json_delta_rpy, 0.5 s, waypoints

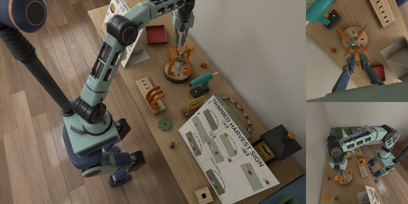R 604 193 224, 0 1 -100, -94 35 0, 18. Base. Camera 88 -495 1061, 22 43 -87, 89 -45 0

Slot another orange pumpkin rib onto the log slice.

{"arm": {"position": {"x": -74.1, "y": -49.5, "z": 2.6}, "rotation": {"roll": -0.3, "pitch": 0.4, "yaw": 33.4}}, "base": {"forward": -0.1, "left": 0.0, "turn_left": 0.0}}
